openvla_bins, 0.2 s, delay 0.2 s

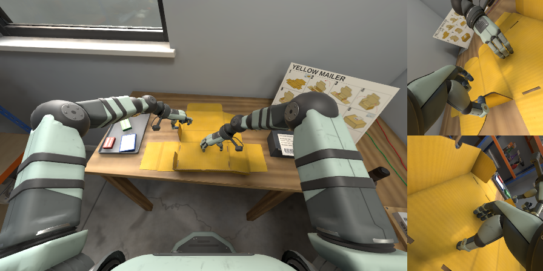R 41 68 724, -1 60 80, -100 0 -1, 70, tips 11 -3 104, 17 79 105, 3 79 105, -10 80 102. L -100 -41 731, 11 57 81, -95 31 -8, 27, tips 13 -13 90, 13 -68 91, 5 -37 63, -9 -34 56. Base. Head 0 52. Camera 623, 0 -62 -78

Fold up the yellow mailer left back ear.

128 128 128 128 128 128 212 128 128 128 128 128 128 128 128 128 128 128 128 143 133 134 127 126 130 98 128 129 128 128 128 128 128 128 128 128 128 128 128 128 128 128 128
